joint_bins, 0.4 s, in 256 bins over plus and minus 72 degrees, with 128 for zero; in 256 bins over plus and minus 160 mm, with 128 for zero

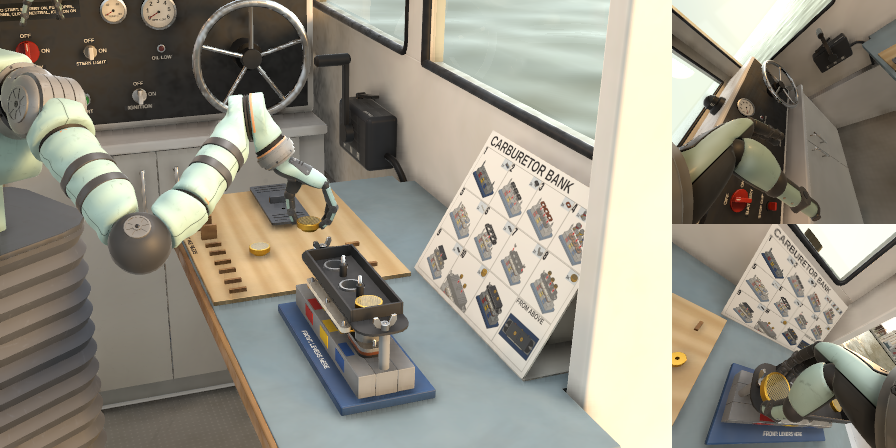R joints -15 57 35 126 81 -127 104, 296 -555 177, 0 0 -100, 50 -87 0, 35, tips 13 13 105, 18 61 105, 3 61 105. L joints 59 98 -27 112 118 -94 64, 440 369 382, 0 0 -100, -100 0 0, 81, tips 13 10 103, 18 -89 104, 3 -89 105. Torso joints 315. Base. Camera -817 -1516 786, 72 58 -39, 63 -78 0

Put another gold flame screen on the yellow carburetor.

124 129 145 108 126 128 123 65 128 128 128 128 128 128 128 128 128 128 128 128 128 128 128 128 255 128 128 128 128 128 128 128 128 128 128 128 128 128
